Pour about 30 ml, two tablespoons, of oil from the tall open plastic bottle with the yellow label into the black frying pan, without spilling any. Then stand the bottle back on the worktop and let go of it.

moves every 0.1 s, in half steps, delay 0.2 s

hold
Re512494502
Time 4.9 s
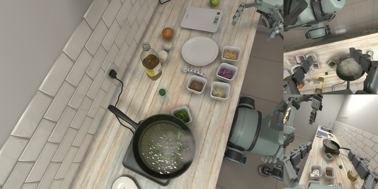C565 R568636356442510419419483556116e634706427 L561638266500600500460500408116e592617198

Re534484507
Re547474507
Re551476507
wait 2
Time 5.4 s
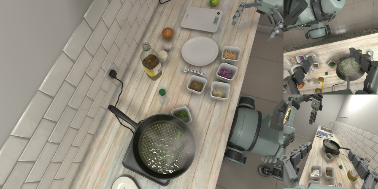C565 R568636356442511419419483556116e640703428 L561638266500600500460500408116e592617198

hold
hold
R496502499499500497500
R486508497498500493500
R474514494497502486500
R463520490495502479500e468494498
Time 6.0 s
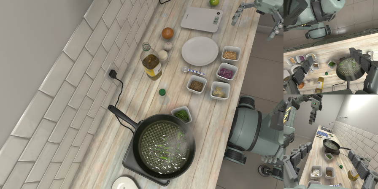C565 R567636356442511419419484556116e643701429 L561638266500600500460500408116e592617198

R452528486495504474500e450500496
R440538477495506468500e445494494
R431544469496508462500e439486491
R425550460498510456500e428482487
R418560451501514453500e419476482
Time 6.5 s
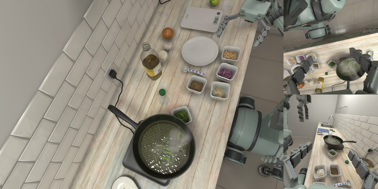C565 R554644351444521420419507559116e633700428 L561638266500600500460500408116e592617198

R414568441504518450500e417466476
R415576433509524450500e413460470
R415582431514532452500
R419586432520538454500
R421588437526546461500
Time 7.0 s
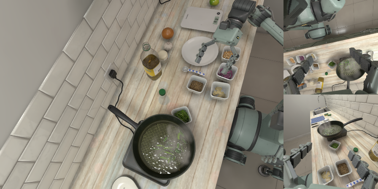C565 R534660338447546429437536569116e610692422 L561638266500600500460500408116e592617198

R425584445529552470500e425422434
R430578460531558480500e435420430
R434568477533562491500e442420422
R435554490535562505500e451418417
R438536504535562516500e460420414
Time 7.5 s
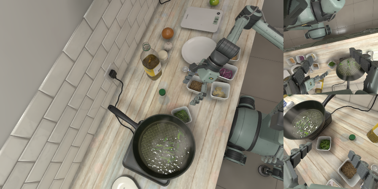C565 R511685321444579474493527596116e588673405 L561638266500600500460500408116e592617198

R445518520534560524500e473422414
R456506543534554528500e485432423
R463494561532550528500e495442436
R472480566530546529500e499450442
R478468562529540531500e504454446
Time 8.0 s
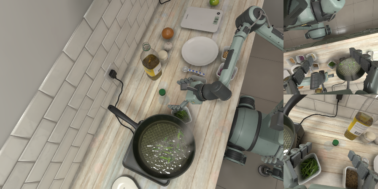C565 R496692327433566533544500590116e579653383 L561638266500600500460500408116e592617198

R485460556526534532500e506460451
R489458550521528529500e506466457
R493460540518522526500e507474466
R498468533514516518500e506480474
R501478524510512513500e504488484
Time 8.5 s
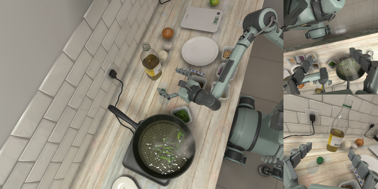C565 R491682342435536567572498570116e579641368 L561638266500600500460500408116e592617198

R501486515506508507500e501494492
R500496506e501498496
hold
hold
hold
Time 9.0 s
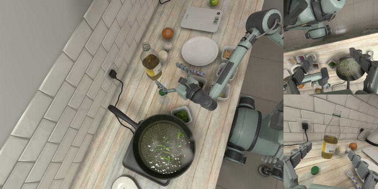C565 R491678347439526575577500564116e580638364 L561638266500600500460500408116e592617198

R492508510500498500500
R483514521
R475522536500498500500
R468528543500496500500
R460532553500496500500
R453532559500496500500
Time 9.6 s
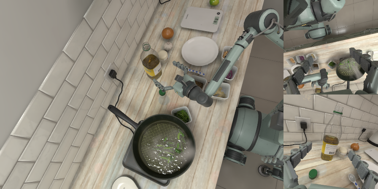C565 R487682353437526574576500565116e580640367 L561638266500600500460500408116e592617198

R452530558
R453524555500498500500
R459516546e493518512
R467512536e495512507
R478508524
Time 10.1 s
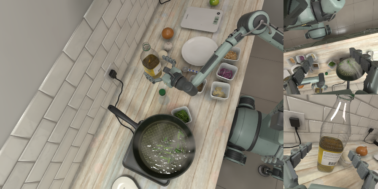C565 R475689367436526572575499566116e577647374 L561638266500600500460500408116e592617198

R485506516
R493502508
hold
hold
R500500500499500502460
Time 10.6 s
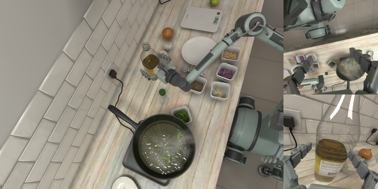C565 R469691373436526572574500567116e576650375 L561638266500600500460500408116e592617198

R500500500500500500460
R500500500500500500460
hold
R500500500500500500460
hold
hold
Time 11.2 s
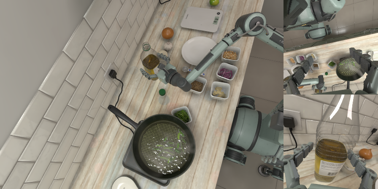C565 R469691373435526572574500567105e576650375 L561638266500600500460500408116e592617198

hold
hold
R500500500
hold
hold
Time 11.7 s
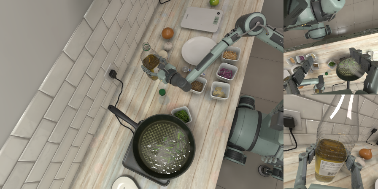C565 R469691373435526572574500567075e576650375 L561638266500600500460500408116e592617198

R500488500
R500476500
R500454500
R503438497
R507422494
R507414492
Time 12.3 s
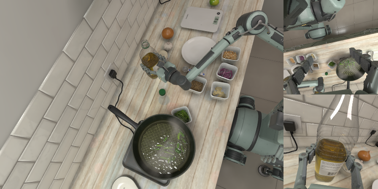C565 R469685373436526572574500567075e577649375 L561638266500600500460500408116e592617198

R507422492e519468490
R508438490e515472489
R507454492
R504468495
R503482499
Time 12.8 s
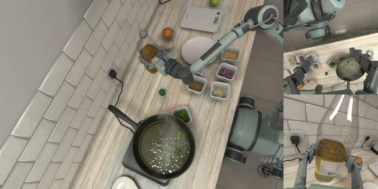C565 R471667371436526572574500567075e581641373 L561638266500600500460500408116e592617198

hold
hold
hold
R501498487503494499500
R501498475503488499500
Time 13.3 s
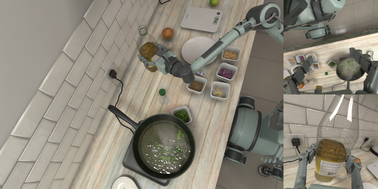C565 R471664371436526572574500567075e582639372 L561638266500600500460500408116e592617198

R503496465503484497500
R503494458506482496500
R501496449508478495500
R502496441511474494500
R503496432513470494500
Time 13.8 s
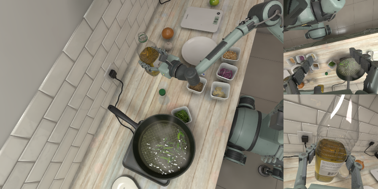C565 R471664362427525564565495576075e584638373 L561638266500600500460500408116e592617198

R503498431514470492500e513486499
R503500431516470491500e511486494
R503498432518470492500e510488495
R503498437520470493500e508490497
R502498439520472493500e505490493
